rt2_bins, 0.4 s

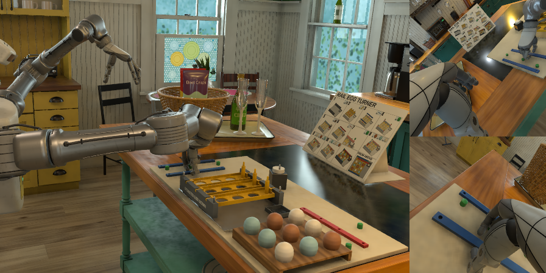R 691 6 14, 0 -4 -100, 0 100 -4, 14, tips 16 29 122, 18 71 122, 7 47 80, -11 44 72. L 541 361 296, 0 0 -100, -94 34 0, 104, tips 9 10 133, 25 -112 135, 6 -113 135, -11 -113 131. Base. Camera 55 -1334 561, 44 86 -27, 89 -44 4

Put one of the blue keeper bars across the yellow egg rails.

0 128 128 128 128 128 128 236 129 133 128 129 125 128 128 128 128 128 128 128 128 128 128 128 128 128 0 128 128 128 128 128 128 128 128 128 128 128 128 128 128 128
